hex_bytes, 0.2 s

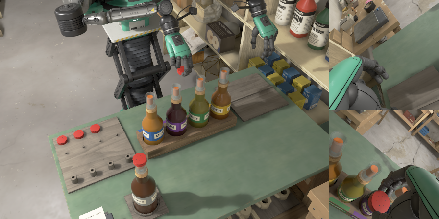R 43 760 955, -1 100 1, 44 1 -90, 34, tips 15 22 124, 24 71 126, 6 70 125, -10 43 56, -22 42 51. L 357 785 1093, -1 100 -1, -48 0 88, 53, tips 15 -13 124, 24 -80 126, 7 -81 125, -10 -40 66, -22 -40 59. Base. Camera 1043, -2 71 70, 100 3 0

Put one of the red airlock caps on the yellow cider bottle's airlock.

9DC91572180C802703CDD800800800800800800800800800800800800800800800800800800800800800738800800800800800800800800800800800800800800800800800800
